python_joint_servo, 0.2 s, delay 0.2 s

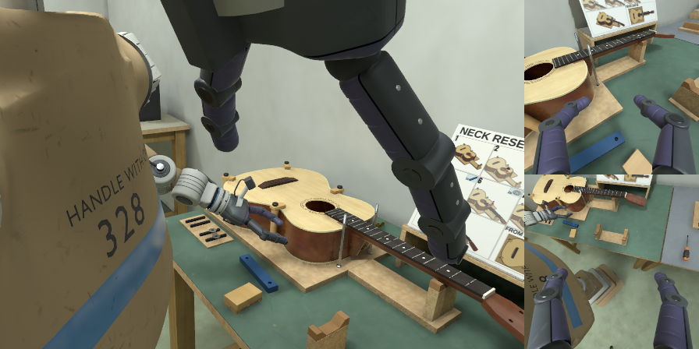R joints 125 48 -43 144 -84 46 -102, 232 -163 536, 31 46 -83, 69 -71 -13, 126, tips 0 -74 146, 0 74 147. L joints -56 50 7 119 15 -11 135, 313 456 162, 88 0 -47, -1 -100 -2, 66, tips 0 42 146, 0 -41 146. Torso joints 707. Base. Camera 181 -365 612, 10 93 -35, 100 -9 4
right.servo_j([2.179, 0.839, -0.747, 2.510, -1.457, 0.797, -1.786])
right.gripper.move(0.126)
right.move_thumb(0.000, -0.074, 0.146)
right.move_index(0.000, 0.074, 0.147)
left.servo_j([-0.983, 0.872, 0.126, 2.085, 0.262, -0.183, 2.348])
left.gripper.move(0.066)
left.move_thumb(0.000, 0.042, 0.146)
left.move_index(0.000, -0.041, 0.146)
torso.move(0.707)
base.move(0.000, 0.000, 0.000)

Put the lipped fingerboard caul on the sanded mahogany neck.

right.servo_j([2.179, 0.840, -0.746, 2.511, -1.456, 0.797, -1.785])
left.servo_j([-0.876, 0.662, -0.033, 2.240, 0.389, -0.592, 2.157])
left.move_thumb(0.000, 0.041, 0.146)
